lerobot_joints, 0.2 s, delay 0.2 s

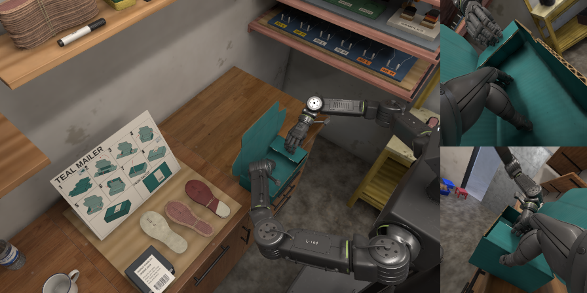R joints 61 47 -71 77 131 -68 -75, 505 -153 987, -15 36 -92, 3 93 36, 52, tips 13 7 105, 18 71 106, 3 72 105, -10 71 102, -23 72 92. L joints 67 25 -85 78 92 -46 -35, 538 -7 922, 2 -4 -100, -19 98 -4, 81, tips 13 12 102, 18 -89 104, 4 -90 105, -11 -90 102, -23 -88 86. Torso joints 802. Base. Camera 222 696 2082, 39 -47 -79, -76 -65 1
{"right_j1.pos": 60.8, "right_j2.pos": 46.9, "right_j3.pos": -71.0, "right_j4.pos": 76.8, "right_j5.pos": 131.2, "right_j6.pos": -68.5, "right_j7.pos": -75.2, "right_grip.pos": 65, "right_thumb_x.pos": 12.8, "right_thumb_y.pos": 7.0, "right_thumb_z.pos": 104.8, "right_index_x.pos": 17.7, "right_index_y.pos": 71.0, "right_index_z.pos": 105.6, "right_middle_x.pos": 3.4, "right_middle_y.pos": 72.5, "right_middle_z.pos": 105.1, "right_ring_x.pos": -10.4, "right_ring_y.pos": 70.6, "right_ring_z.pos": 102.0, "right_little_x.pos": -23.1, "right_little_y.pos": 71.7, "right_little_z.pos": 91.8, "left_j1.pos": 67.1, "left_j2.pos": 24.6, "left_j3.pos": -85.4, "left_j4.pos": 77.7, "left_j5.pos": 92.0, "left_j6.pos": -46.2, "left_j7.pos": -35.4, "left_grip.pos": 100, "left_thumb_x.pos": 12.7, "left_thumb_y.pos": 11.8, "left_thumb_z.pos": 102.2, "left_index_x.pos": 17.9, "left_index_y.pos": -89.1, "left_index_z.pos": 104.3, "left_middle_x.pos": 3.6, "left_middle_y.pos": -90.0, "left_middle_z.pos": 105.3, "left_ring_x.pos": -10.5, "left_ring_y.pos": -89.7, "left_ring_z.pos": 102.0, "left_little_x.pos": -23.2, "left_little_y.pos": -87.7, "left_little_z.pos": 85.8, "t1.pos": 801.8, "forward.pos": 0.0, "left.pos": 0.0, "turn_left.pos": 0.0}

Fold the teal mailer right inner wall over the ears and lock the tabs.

{"right_j1.pos": 62.2, "right_j2.pos": 45.9, "right_j3.pos": -72.6, "right_j4.pos": 75.7, "right_j5.pos": 128.8, "right_j6.pos": -69.3, "right_j7.pos": -73.7, "right_grip.pos": 28, "right_thumb_x.pos": 13.9, "right_thumb_y.pos": 30.3, "right_thumb_z.pos": 101.8, "right_index_x.pos": 17.7, "right_index_y.pos": 60.2, "right_index_z.pos": 104.6, "right_middle_x.pos": 3.5, "right_middle_y.pos": 64.2, "right_middle_z.pos": 104.2, "right_ring_x.pos": -10.4, "right_ring_y.pos": 66.4, "right_ring_z.pos": 102.0, "right_little_x.pos": -23.1, "right_little_y.pos": 67.6, "right_little_z.pos": 91.7, "left_j1.pos": 65.5, "left_j2.pos": 24.1, "left_j3.pos": -85.3, "left_j4.pos": 75.9, "left_j5.pos": 93.0, "left_j6.pos": -45.6, "left_j7.pos": -37.9, "left_grip.pos": 91, "left_thumb_x.pos": 13.5, "left_thumb_y.pos": 6.0, "left_thumb_z.pos": 103.6, "left_index_x.pos": 17.9, "left_index_y.pos": -89.0, "left_index_z.pos": 104.5, "left_middle_x.pos": 3.2, "left_middle_y.pos": -91.6, "left_middle_z.pos": 106.0, "left_ring_x.pos": -10.5, "left_ring_y.pos": -89.8, "left_ring_z.pos": 101.9, "left_little_x.pos": -23.1, "left_little_y.pos": -87.9, "left_little_z.pos": 85.9, "t1.pos": 800.7, "forward.pos": 0.0, "left.pos": 0.0, "turn_left.pos": 0.0}
